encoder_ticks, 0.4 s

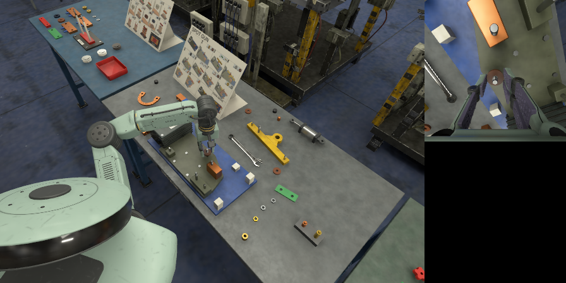R joints -44 105 80 104 -107 -96 -93, 694 -87 74, 0 0 -100, -51 86 0, 32. Torso joints 613. Base. Camera 39 -307 1005, 59 18 -79, 29 -96 0
1550,3247,2957,3231,826,957,991,32,613,0,0,2048

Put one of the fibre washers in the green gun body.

1550,3238,2966,3238,836,964,988,21,613,0,0,2048
